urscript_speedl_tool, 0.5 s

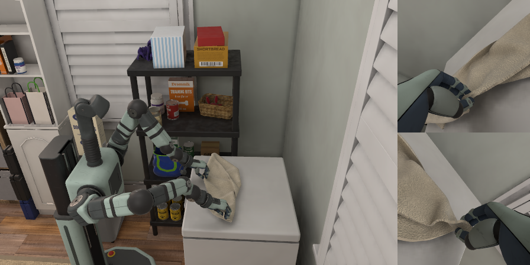R 72 1081 1088, 19 98 6, 98 -19 6, 0, tips 14 41 100, 18 54 105, 4 52 104, -10 50 102. L -10 1067 1340, 20 98 0, -94 19 -28, 0, tips 14 -37 102, 18 -50 105, 4 -48 104, -10 -48 101. Camera 1127, -2 51 86, 100 3 0

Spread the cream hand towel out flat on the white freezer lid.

speedl(in_tool([0.004, -0.005, -0.055, -0.18, -0.04, 0.00]), a=5) # right
rq_move(255) # right
set_thumb([0.000, 0.000, 0.000]) # right
set_index([0.000, 0.000, 0.000]) # right
set_middle([0.000, 0.000, 0.000]) # right
set_ring([0.000, 0.000, 0.000]) # right
speedl(in_tool([-0.020, -0.052, -0.164, 0.40, -0.03, 0.05]), a=5) # left
rq_move(255) # left
set_thumb([0.000, 0.000, 0.000]) # left
set_index([0.000, 0.000, 0.000]) # left
set_middle([0.000, 0.002, -0.001]) # left
set_ring([0.000, 0.000, 0.000]) # left
